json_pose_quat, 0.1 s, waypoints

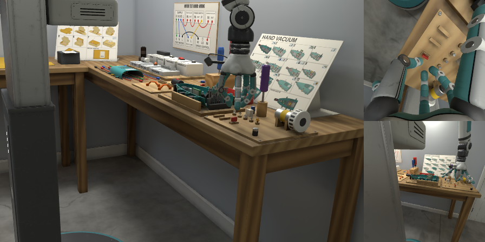R 469 -313 928, 0 -1 -100, 96 -29 0, 21, tips 0 -19 147, 113 -37 129, 11 15 146, -11 15 147, -111 -36 131. Base. Camera -221 -1229 1179, 46 84 -27, 88 -47 4
{"arm": {"position": [0.469, -0.313, 0.928], "rotation": [0.003, 0.803, 0.597, -0.001], "gripper": 0.021, "thumb": [0.000, -0.019, 0.147], "index": [0.113, -0.037, 0.129], "middle": [0.011, 0.015, 0.146], "ring": [-0.011, 0.015, 0.147], "little": [-0.111, -0.036, 0.131]}, "base": [0.000, 0.000, 0.000]}

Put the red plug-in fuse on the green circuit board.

{"arm": {"position": [0.469, -0.314, 0.916], "rotation": [0.002, 0.804, 0.594, 0.000], "gripper": 0.030, "thumb": [0.000, -0.024, 0.147], "middle": [0.014, 0.019, 0.146], "ring": [-0.014, 0.019, 0.147], "little": [-0.114, -0.037, 0.128]}, "base": [0.000, -0.001, 0.000]}
